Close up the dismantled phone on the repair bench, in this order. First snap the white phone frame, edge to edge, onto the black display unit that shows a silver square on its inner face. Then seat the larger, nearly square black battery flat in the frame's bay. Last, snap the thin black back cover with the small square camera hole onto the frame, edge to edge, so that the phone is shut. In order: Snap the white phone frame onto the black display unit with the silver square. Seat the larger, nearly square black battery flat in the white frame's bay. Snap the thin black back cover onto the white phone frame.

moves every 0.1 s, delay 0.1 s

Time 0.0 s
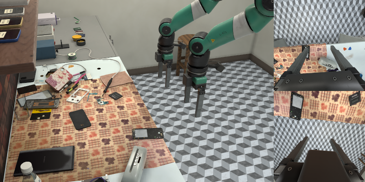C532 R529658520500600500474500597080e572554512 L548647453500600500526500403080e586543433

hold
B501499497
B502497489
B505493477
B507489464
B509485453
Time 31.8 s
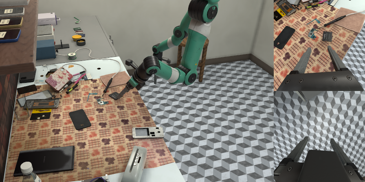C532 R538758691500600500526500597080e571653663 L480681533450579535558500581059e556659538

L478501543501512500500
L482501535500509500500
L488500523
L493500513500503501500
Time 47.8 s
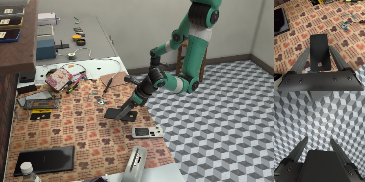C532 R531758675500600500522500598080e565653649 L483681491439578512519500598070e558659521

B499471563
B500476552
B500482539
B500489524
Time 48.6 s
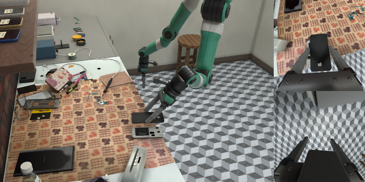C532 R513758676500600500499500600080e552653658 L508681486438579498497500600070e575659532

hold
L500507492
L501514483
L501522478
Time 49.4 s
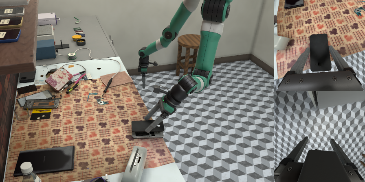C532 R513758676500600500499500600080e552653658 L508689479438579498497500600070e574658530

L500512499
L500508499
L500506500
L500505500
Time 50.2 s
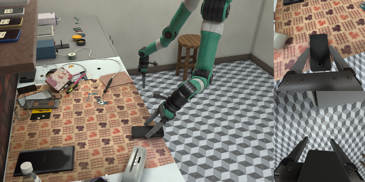C532 R513758676500600500499500600080e552653658 L508695478438579497497501600070e575658531

L500509501
L500510501
L500509501
hold
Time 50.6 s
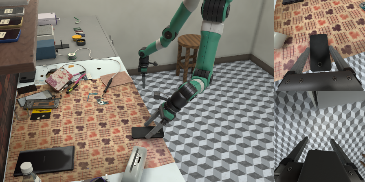C532 R513758676500600500499500600080e552653658 L508695478437578498497500600070e575658531

hold
L501505501
L501501501500500498510
L501500501
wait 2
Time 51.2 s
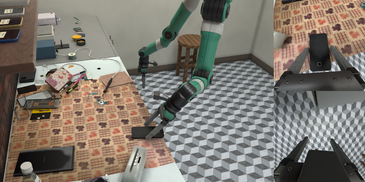C532 R513758676500600500499500600080e552653658 L508695478438579498497500600080e575659531

L499497500
L500491500
L501482500500500501500
L502469500500500502500
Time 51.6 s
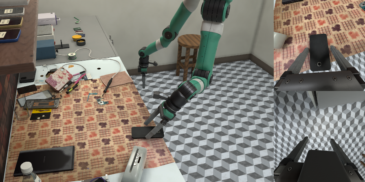C532 R513758676500600500499500600080e553653658 L508694478439579498497500600080e575658530

L505459500500500505500
L509451500500500506500
L513447500500500507500
L515448501500500507500
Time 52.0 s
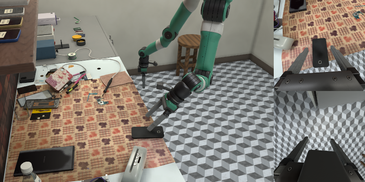C532 R513758676500600500499500600080e552653658 L510681478435576497497500600080e574658529

L515453501500500507500
L513460501500500506500
L511468501500500505500
L507479500
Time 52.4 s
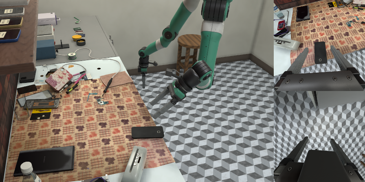C532 R513758676500600500499500600080e552653658 L515666478430571497496500600080e575657525

L504489500
hold
hold
hold
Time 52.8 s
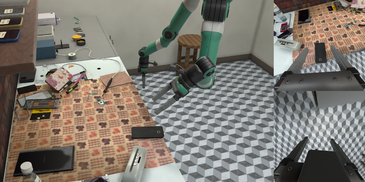C532 R513758676500600500499500600080e552653658 L516662478428569497496500600080e575657523

hold
hold
hold
hold
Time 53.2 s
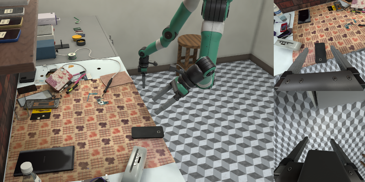C532 R513758676500600500499500600080e552653658 L516662478428569497496500600080e575657523

hold
hold
hold
hold
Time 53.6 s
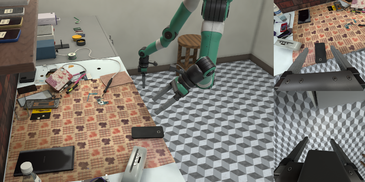C532 R513758676500600500499500600080e552653658 L516662478428569497496500600080e575657523

done
